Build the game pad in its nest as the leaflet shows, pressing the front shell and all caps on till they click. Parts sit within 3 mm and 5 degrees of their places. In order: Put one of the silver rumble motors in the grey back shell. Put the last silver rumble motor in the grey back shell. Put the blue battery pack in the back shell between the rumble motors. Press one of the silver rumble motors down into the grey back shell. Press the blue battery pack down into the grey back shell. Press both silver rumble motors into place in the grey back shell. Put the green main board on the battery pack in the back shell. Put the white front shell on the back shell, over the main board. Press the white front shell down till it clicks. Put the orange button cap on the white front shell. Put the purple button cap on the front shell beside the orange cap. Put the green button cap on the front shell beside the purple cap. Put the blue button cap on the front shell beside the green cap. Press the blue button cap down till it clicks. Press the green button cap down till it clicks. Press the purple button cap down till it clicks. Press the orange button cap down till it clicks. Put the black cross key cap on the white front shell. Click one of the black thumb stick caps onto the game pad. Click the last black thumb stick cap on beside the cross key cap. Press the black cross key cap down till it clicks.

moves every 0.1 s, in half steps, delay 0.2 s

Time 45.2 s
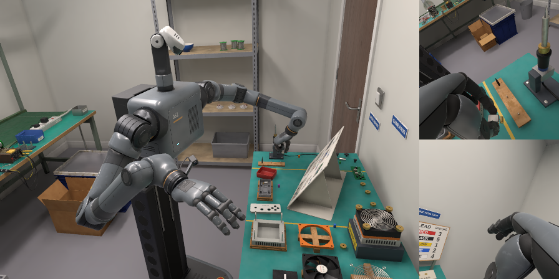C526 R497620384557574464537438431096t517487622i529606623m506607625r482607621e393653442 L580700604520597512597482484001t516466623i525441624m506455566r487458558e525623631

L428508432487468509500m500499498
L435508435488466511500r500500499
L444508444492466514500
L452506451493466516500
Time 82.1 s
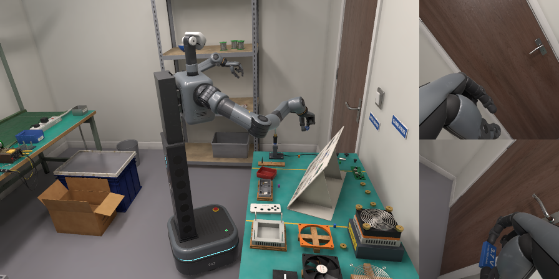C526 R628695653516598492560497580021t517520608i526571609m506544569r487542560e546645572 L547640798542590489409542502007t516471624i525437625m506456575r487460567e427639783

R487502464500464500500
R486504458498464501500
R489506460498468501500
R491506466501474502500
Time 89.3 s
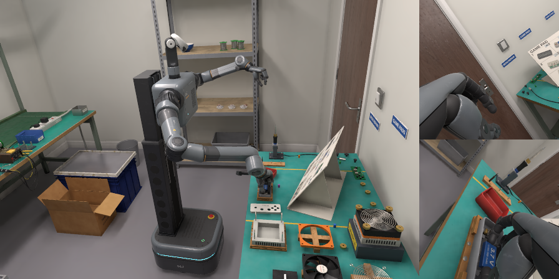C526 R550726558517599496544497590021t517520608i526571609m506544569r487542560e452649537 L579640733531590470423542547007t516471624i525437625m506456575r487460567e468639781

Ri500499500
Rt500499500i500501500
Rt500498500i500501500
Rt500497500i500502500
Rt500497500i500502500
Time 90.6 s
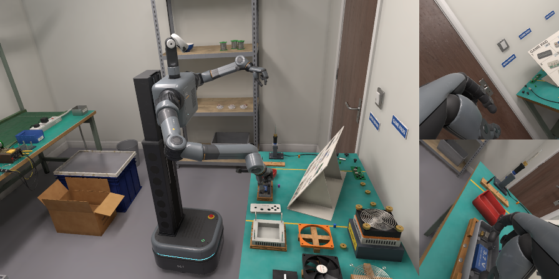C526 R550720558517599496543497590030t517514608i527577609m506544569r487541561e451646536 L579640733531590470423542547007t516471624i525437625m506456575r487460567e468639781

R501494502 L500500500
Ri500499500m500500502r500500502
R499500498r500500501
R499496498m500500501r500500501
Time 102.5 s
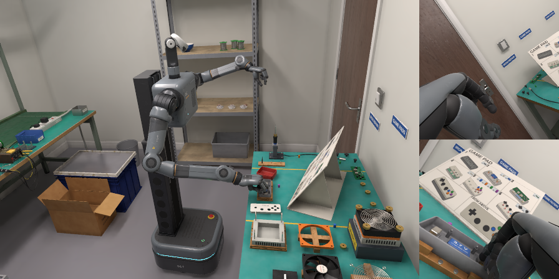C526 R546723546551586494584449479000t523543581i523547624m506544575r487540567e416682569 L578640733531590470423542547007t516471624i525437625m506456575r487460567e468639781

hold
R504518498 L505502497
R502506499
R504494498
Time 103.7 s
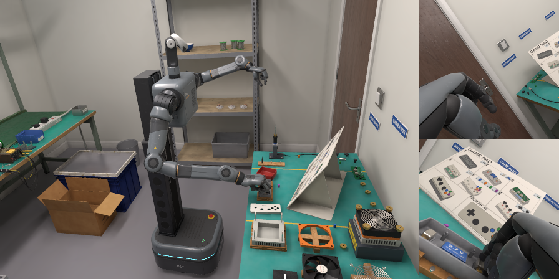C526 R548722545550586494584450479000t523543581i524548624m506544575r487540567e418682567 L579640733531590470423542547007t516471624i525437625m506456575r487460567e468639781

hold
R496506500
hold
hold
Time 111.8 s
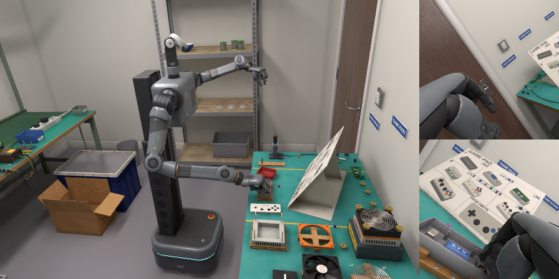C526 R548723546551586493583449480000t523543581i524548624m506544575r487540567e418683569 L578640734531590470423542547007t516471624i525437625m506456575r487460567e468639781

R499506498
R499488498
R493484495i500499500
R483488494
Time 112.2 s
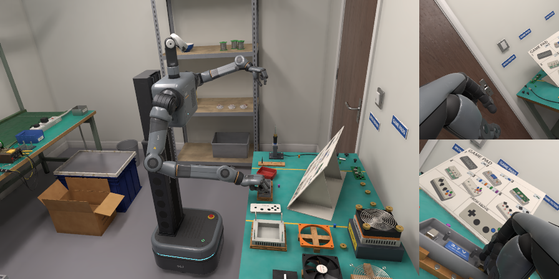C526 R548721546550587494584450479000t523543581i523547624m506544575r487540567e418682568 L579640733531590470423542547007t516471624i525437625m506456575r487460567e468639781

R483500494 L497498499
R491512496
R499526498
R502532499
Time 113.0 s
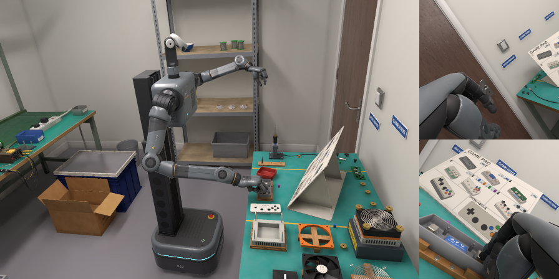C526 R545723545551586493583449479000t523544581i524549625m506544575r487540567e416682569 L578640733531590470423542547007t516471624i525437625m506456575r487460567e468639781

R504522500i500497499 L505502497
R504506500
R504492503i500497499 L505502497
R510486518i500497499
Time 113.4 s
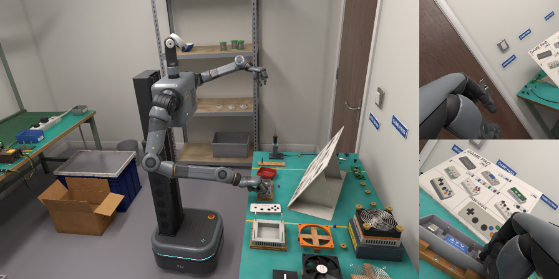C526 R545723545551586494584449479000t523544581i524548624m506544575r487540567e416682568 L578640733531590470423542547007t516471624i525437625m506456575r487460567e468639781

R513488532e507506505
R515492540i500499500e510512515 L498498501
R514498538
R511506524
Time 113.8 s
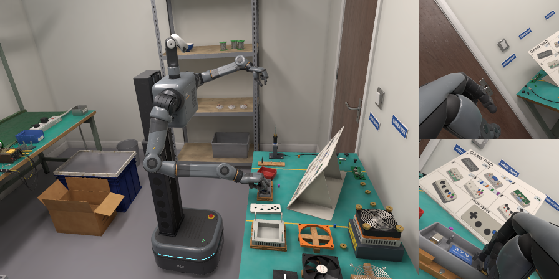C526 R548721551550587494584450479000t523544581i523547624m506544575r487540567e417683569 L578640733531590470423542547007t516471624i525437625m506456575r487460567e468639781

R504514507i500499500 L501502497
R500520500i500501500
R499522498i500501500
R500514500i500499500
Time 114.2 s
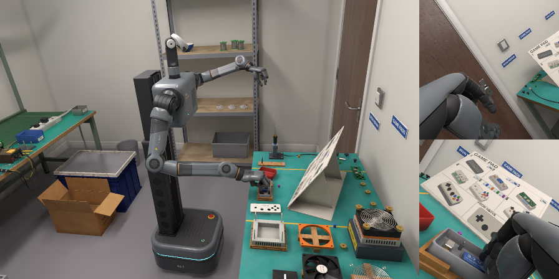C526 R549723553550587494584450479000t523544581i523547624m506544575r487540567e418685573 L579640733531590470423542547007t516471624i525437625m506456575r487460567e468639781

Ri500498499
Ri500497499
Ri500498499
R500510500i500497499 L500500500
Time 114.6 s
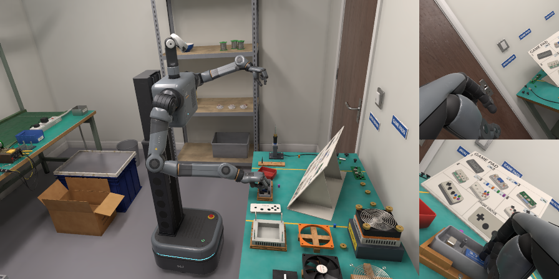C526 R549724553550586494584450479000t523544581i524548624m506544575r487540567e419686573 L578640733531590470423542547007t516471624i525437625m506456575r487460567e468639781

R500496500i500499500
R497484504i500497499
R494482526 L502500499
R487490546i500499500
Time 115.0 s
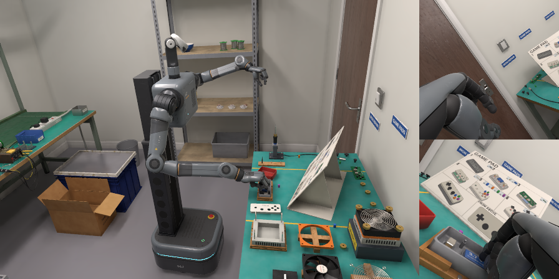C526 R549722554550587494584450479000t523544581i523546623m506544575r487540567e418685573 L579640733531590470423542547007t516471624i525437625m506456575r487460567e468639781

R489500538
R495512516
R501522502i500499500
R501524497i500501500 L503500496
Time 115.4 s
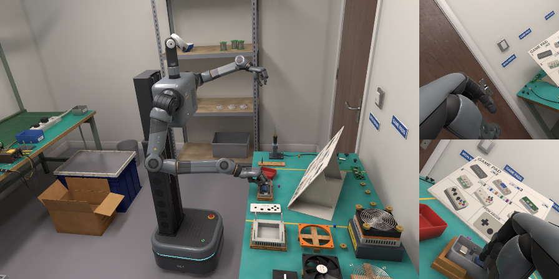C526 R547722561550587493584450479000t523544581i523547624m506544575r487540567e416687578 L578640734531590470423542547007t516471624i525437625m506456575r487460567e468639781

R500518496i500501500
R498518496i500499500
Ri500502501
hold
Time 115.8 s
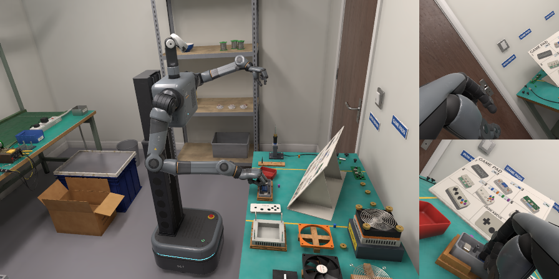C526 R547723561551586494584449479000t523544581i524549624m506544575r487540567e416687579 L578640734531590470423542547007t516471624i525437625m506456575r487460567e468639781

Ri500498499
hold
R502504495i500497499
R502488495
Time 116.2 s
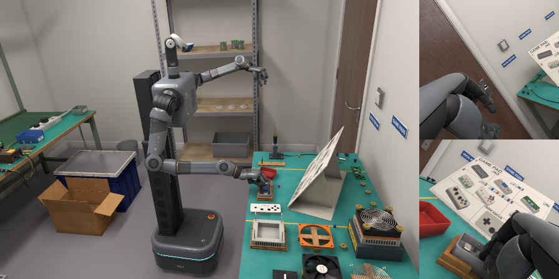C526 R547723561551586494584449479000t523544581i524549624m506544575r487540567e416687579 L578640733531590470423542547007t516471624i525437625m506456575r487460567e468639781

R511484494i500499500 L503500496
R522486495i500498499
R519498497i500499500
R509510500 L499500503
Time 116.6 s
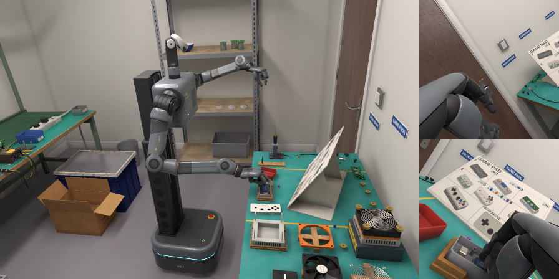C526 R550721560550587494584450479000t523544581i523547624m506544575r487540567e418687576 L579640733531590470423542547007t516471624i525437625m506456575r487460567e468639781

R502520499
R499524498 L499500498
R497520499
hold
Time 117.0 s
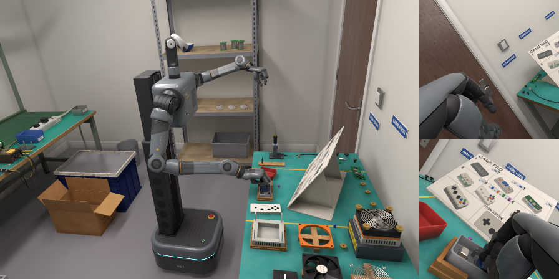C526 R551724560550586494584450479000t523544581i523547624m506544575r487540567e420688578 L578640733531590470423542547007t516471624i525437625m506456575r487460567e468639781

R499514498
R502514499 L503502501
hold
Ri500497499 L502500499
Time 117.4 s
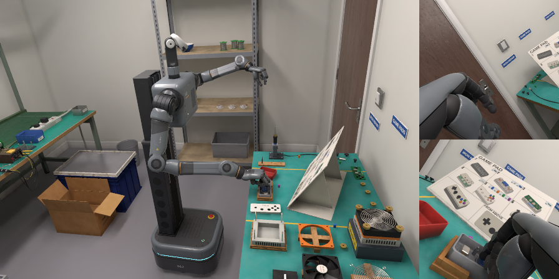C526 R551724560550586494584449479000t523544581i524548624m506544575r487540567e420688578 L578640733531590470423542547007t516471624i525437625m506456575r487460567e468639781

R500500500
R499484498
R485482481
R468488463i500499500
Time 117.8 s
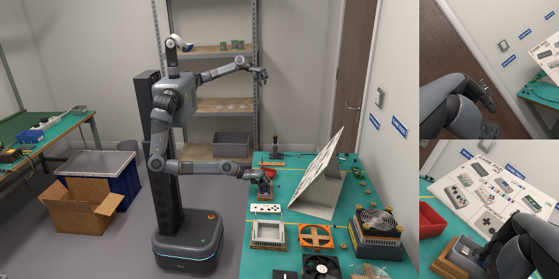C526 R551722559550587494584450479000t523544581i523547624m506544575r487540567e419687577 L579640733531590470423542547007t516471624i525437625m506456575r487460567e468639781

R470498466 L499498498
R487508484
R500520496
R503528501i500501500
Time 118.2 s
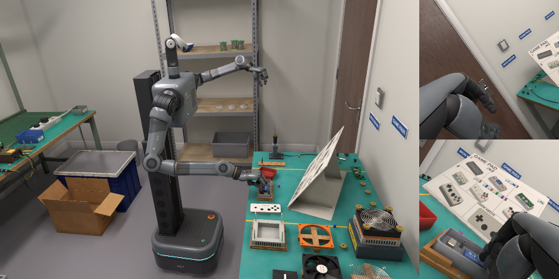C526 R546722554550587494584450479000t523544581i523547624m506544575r487540567e415684573 L578640733531590470423542547007t516471624i525437625m506456575r487460567e468639781

R501522502i500499500
Ri500501500
L501502497
R503520501i500498499 L504502498
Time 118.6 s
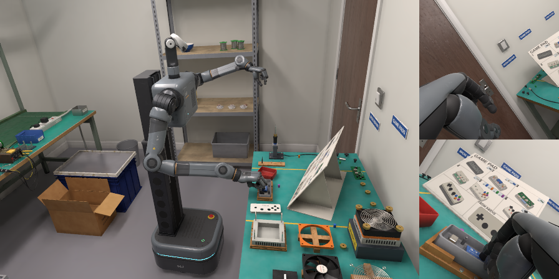C526 R546723554551586493584449479000t523544581i524549624m506544575r487540567e415685575 L578640733531590470423542547007t516471624i525437625m506456575r487460567e468639781

R503518501i500502501
R501506502
R501492502i500501500
R501486511i500497499
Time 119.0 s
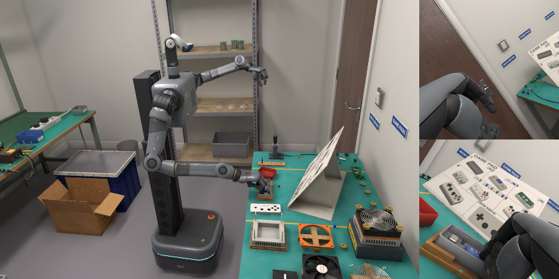C526 R546723554550586494584450479000t523544581i524550625m506544575r487540567e415685574 L578640733531590470423542547007t516471624i525437625m506456575r487460567e468639781

R498486522i500496499
R495498521
R496510509i500499500 L498500501
R500516500
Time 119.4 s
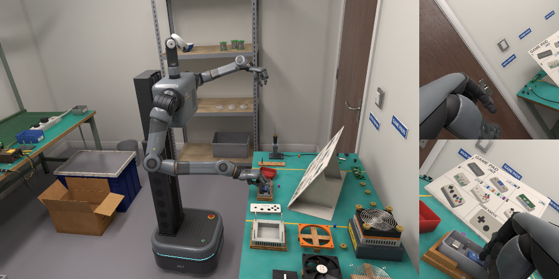C526 R546721557550587494584450479000t523544581i524547624m506544575r487540567e414685576 L579640733531590470423542547007t516471624i525437625m506456575r487460567e468639781

R505514497
R509510495
R509510495
R507510496i500500501
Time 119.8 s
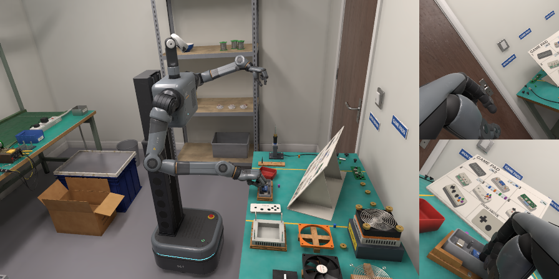C526 R546723557550586494584450479000t523544581i523546623m506544575r487540567e415686577 L578640733531590470423542547007t516471624i525437625m506456575r487460567e468639781

hold
hold
hold
R502498499i500501500
R503488501e499494487 L502500499
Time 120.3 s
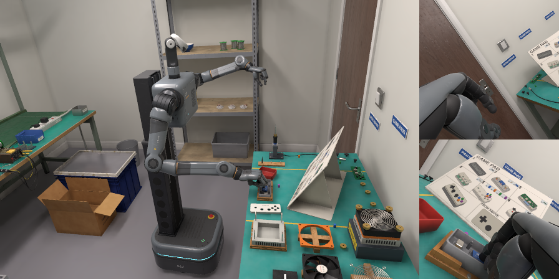C526 R547723557550586494584450479000t523544581i523547624m506544575r487540567e416686576 L578640733531590470423542547007t516471624i525437625m506456575r487460567e468639781

R504486511
R503490521
R499502519
R500512509
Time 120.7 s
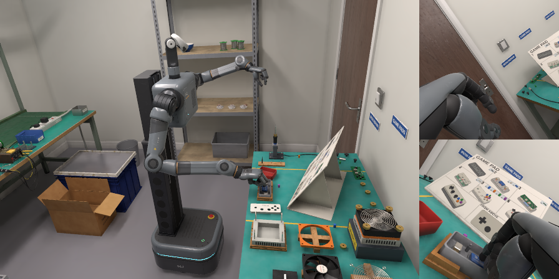C526 R548721559549587494584450479000t523543581i523547624m506544575r487540567e416686576 L579640733531590470423542547007t516471624i525437625m506456575r487460567e468639781

R500524500
R501528497
R498522496i500501501 L501500497
R498522496
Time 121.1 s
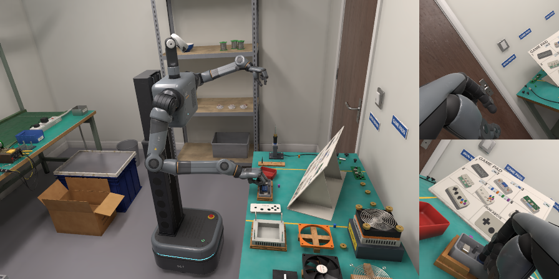C526 R548723560551586494584449479000t523543581i523547624m506544575r487540567e417687579 L578640733531590470423542547007t516471624i525437625m506456575r487460567e468639781

hold
hold
Ri500498499
R501514497
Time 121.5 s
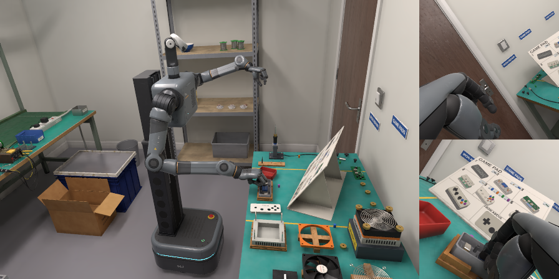C526 R547723561551586494583449479000t523544581i524549624m506544575r487540567e416687579 L578640733531590470423542547007t516471624i525437625m506456575r487460567e468639781

R501498497i500497499 L504500498
R503484489
R508484466i500497499 L502500499
R510490451i500498499
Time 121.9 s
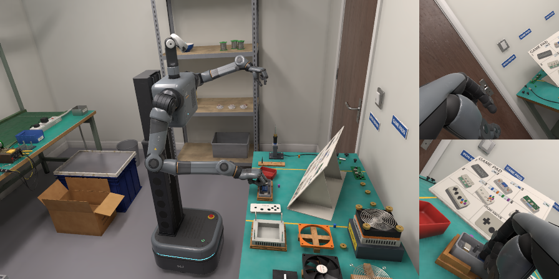C526 R548722560550587494584450479000t523544581i524547624m506544575r487540567e416687577 L579640733531590470423542547007t516471624i525437625m506456575r487460567e468639781

R507504467i500499500
R503514489 L499500498
R500524500
R500526500i500501500
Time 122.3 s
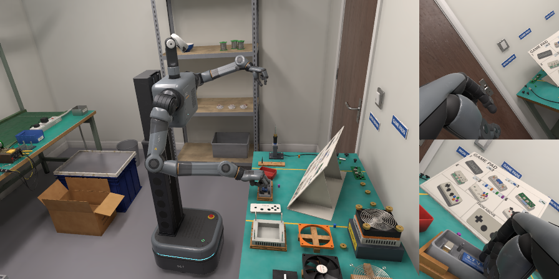C526 R549722553550587494584450479000t523544581i523547624m506544575r487540567e418685572 L579640733531590470423542547007t516471624i525437625m506456575r487460567e468639781

R500520500
hold
R500518500 L504502498
hold
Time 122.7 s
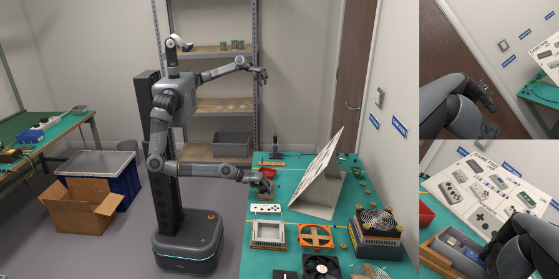C526 R549724553551586494584449479000t523544581i524548624m506544575r487540567e419686574 L578640733531590470423542547007t516471624i525437625m506456575r487460567e468639781

R500512500
R500496500
R496482500
R486482503
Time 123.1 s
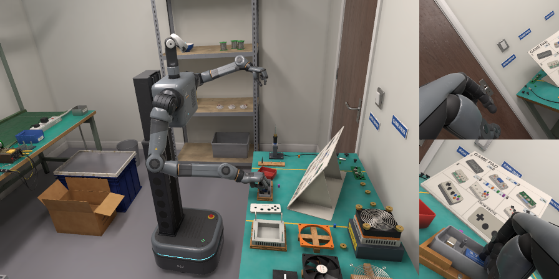C526 R549724553550586494584450479000t523543581i524548624m506544575r487540567e418685573 L578640733531590470423542547007t516471624i525437625m506456575r487460567e468639781

R480490504
R483502502 L498498501
R493514499
R502526499
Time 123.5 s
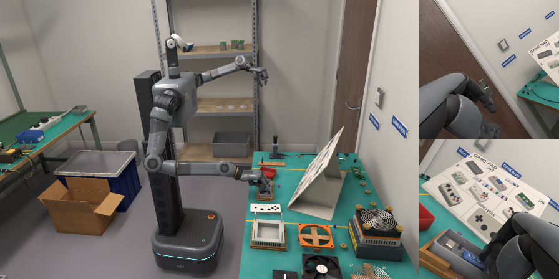C526 R546721554550587494584450479000t523543581i523547624m506544575r487540567e415684573 L578640733531590470423542547007t516471624i525437625m506456575r487460567e468639781

R502530499
R498526501i500501501
L503502496
Ri500499500
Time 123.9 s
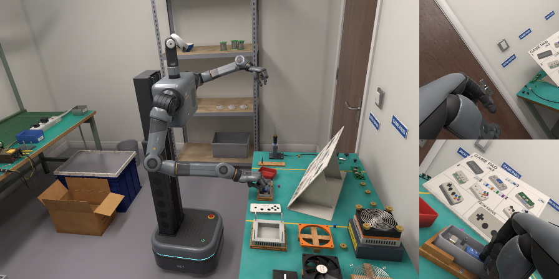C526 R546723554551586494583449479000t523543581i524547624m506544575r487540567e415685575 L578640734531590470423542547007t516471624i525437625m506456575r487460567e468639781

R504524498 L505502497
R502518499
R502500499i500498499
R507486505i500497499
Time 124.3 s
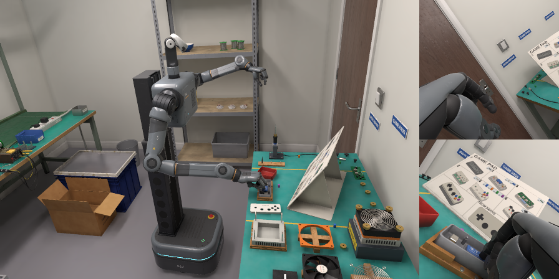C526 R546723554551586494583449479000t523544581i524548624m506544575r487540567e415685575 L578640733531590470423542547007t516471624i525437625m506456575r487460567e468639781

R523484526
R530490538i500499500
R520502528
R506514511 L500500500
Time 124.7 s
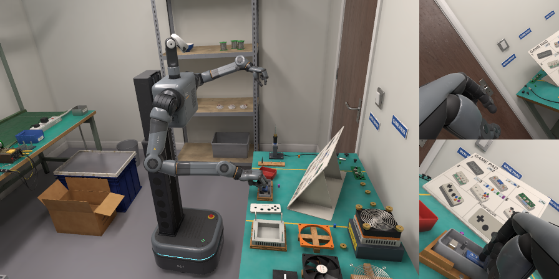C526 R549721557550587494584450479000t523544581i523547624m506544575r487540567e418687576 L579640733531590470423542547007t516471624i525437625m506456575r487460567e468639781

R499526498i500501500
R498530496i500501500
R499520498
hold
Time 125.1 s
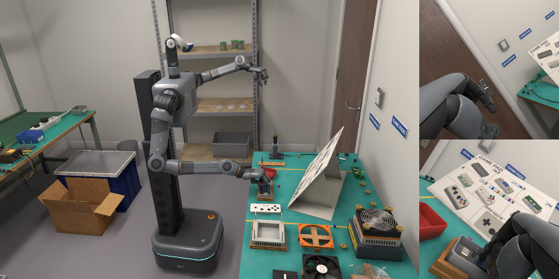C526 R551724560550586494584450479000t523544581i523547624m506544575r487540567e420688578 L579640733531590470423542547007t516471624i525437625m506456575r487460567e468639781

hold
hold
R499504498
R498490496t501501499 L502500499
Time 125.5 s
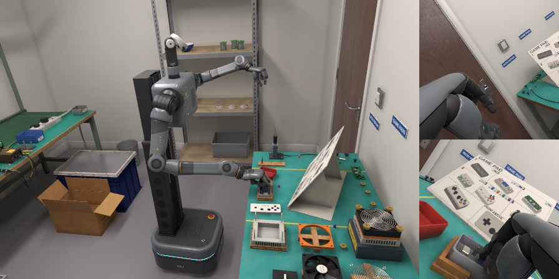C526 R551724560551586494584449479000t523543581i524548624m506544575r487540567e420688579 L578640733531590470423542547007t516471624i525437625m506456575r487460567e468639781

R492482493
R482480492t500501500
R475490491
R475502491
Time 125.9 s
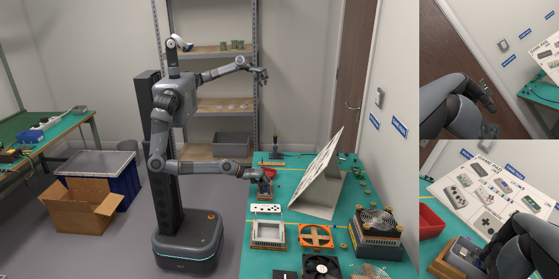C526 R549722559549587494584450479000t524543581i524547624m506544575r487540567e417686576 L579640733531590470423542547007t516471624i525437625m506456575r487460567e468639781

R485514494
R496518497
R504514498
R508510498
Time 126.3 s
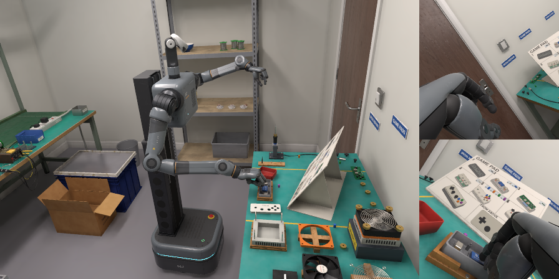C526 R545722557550587494584450479000t523543581i524547624m506544575r487540567e414686577 L578640733531590470423542547007t516471624i525437625m506456575r487460567e468639781

R510510497
R510512497
hold
R504510498i500502501
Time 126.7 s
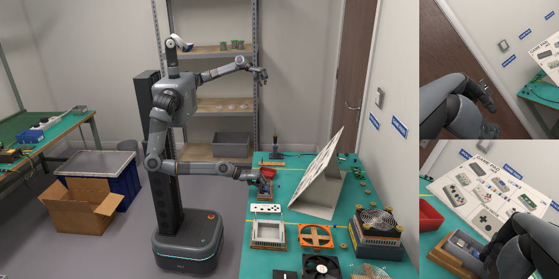C526 R547723557550586494584450479000t523543581i523547624m506544575r487540567e416686576 L578640733531590470423542547007t516471624i525437625m506456575r487460567e468639781

hold
hold
R501498497i500501500
R502488499e498492485
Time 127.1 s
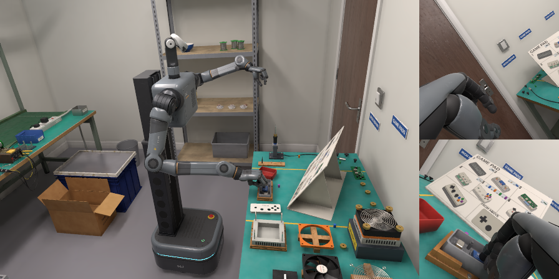C526 R547723557550586494584450479000t523544581i524547624m506544575r487540567e416686576 L578640733531590470423542547007t516471624i525437625m506456575r487460567e468639781

R504486511
R504490523
R499502519 L500500500
R498512505
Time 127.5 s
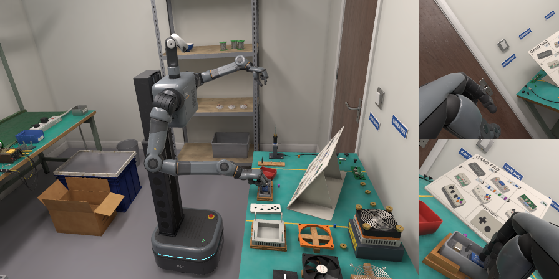C526 R548721559550587494584450479000t523544581i524547624m506544575r487540567e416686576 L579640733531590470423542547007t516471624i525437625m506456575r487460567e468639781

R500524500
R502528499
R499524498
hold
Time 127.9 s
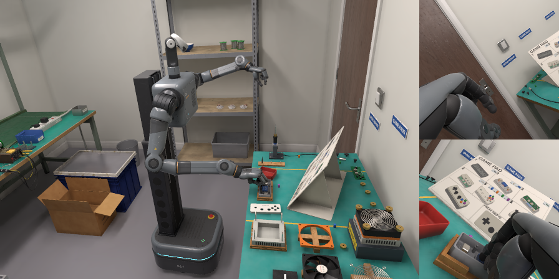C526 R548723560550586494584450479000t523544581i523547624m506544575r487540567e417687578 L579640733531590470423542547007t516471624i525437625m506456575r487460567e468639781

Ri500499500
hold
Ri500499500
hold
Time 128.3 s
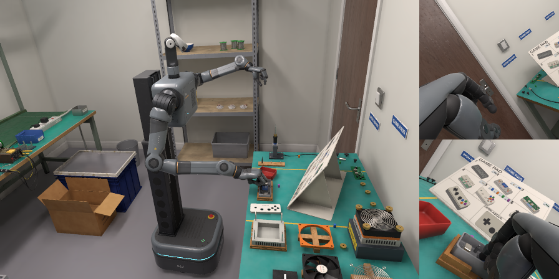C526 R547723561551586494583449480000t523544581i524548624m506544575r487540567e416687579 L578640734531590470423542547007t516471624i525437625m506456575r487460567e468639781

R501510497i500498499
R500492496i500497499
R505484479
R512486455
